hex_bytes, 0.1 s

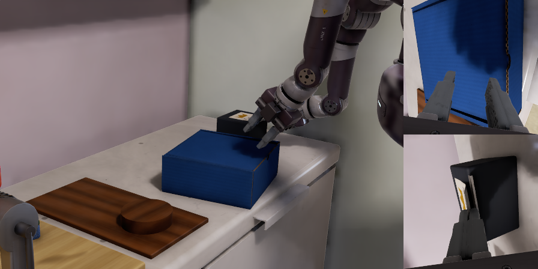R 222 458 1647, -78 35 51, 30 94 -19, 0. L 147 403 1272, -45 80 40, 61 60 -51, 42. Base. Camera 555, 1 30 95, 100 -4 0

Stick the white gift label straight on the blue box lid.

7EE7B27CC800800800FEC7C27C782B82786F874FA5800800800
